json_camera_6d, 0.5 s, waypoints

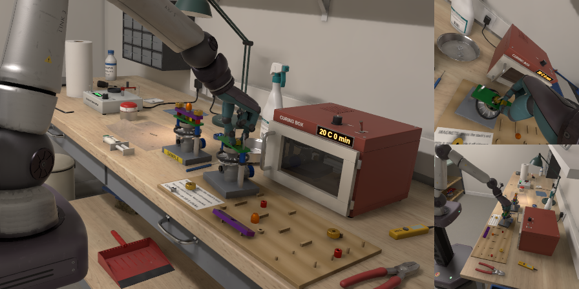R 49 -13 1077, -6 95 30, 92 -6 38, 2, tips 16 35 125, 16 58 126, 7 46 63, -10 43 55, -22 42 50. Base. Camera 456, 7 -95 -31
{"arm": {"position": [0.049, -0.013, 1.077], "rotation": [-0.377, -0.297, 0.877, 0.924, -0.058, 0.378], "gripper": 0.002, "thumb": [0.016, 0.035, 0.125], "index": [0.016, 0.058, 0.126], "middle": [0.007, 0.046, 0.063], "ring": [-0.010, 0.043, 0.055], "little": [-0.022, 0.042, 0.050]}, "base": [0.000, 0.000, 0.000]}

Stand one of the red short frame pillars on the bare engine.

{"arm": {"position": [0.049, -0.013, 1.077], "rotation": [-0.377, -0.296, 0.878, 0.924, -0.057, 0.378], "gripper": 0.012, "thumb": [0.015, 0.028, 0.125], "index": [0.015, 0.066, 0.126], "middle": [0.006, 0.045, 0.068], "ring": [-0.010, 0.041, 0.061], "little": [-0.022, 0.040, 0.055]}, "base": [0.000, 0.000, 0.000]}
